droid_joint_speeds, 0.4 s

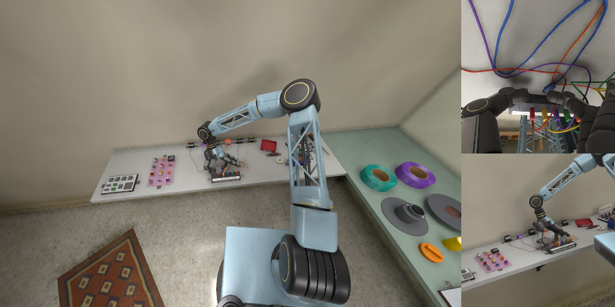R joints 6 63 57 102 128 -70 -37, 550 313 20, -26 -20 -95, 37 -92 9, 30, tips 0 -28 158, 30 125 157, 0 25 160, -30 123 158. Torso joints 525. Camera 17 208 832, 64 4 -77, 6 -100 0

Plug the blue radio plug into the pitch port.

[0.07, 0.01, -0.03, 0.05, -0.05, 0.04, -0.04, 0.80, 0.000, 0.000, 0.000, 0.000, 0.000, 0.000, 0.000, 0.000, 0.000, 0.000, 0.000, 0.000, 0.000]
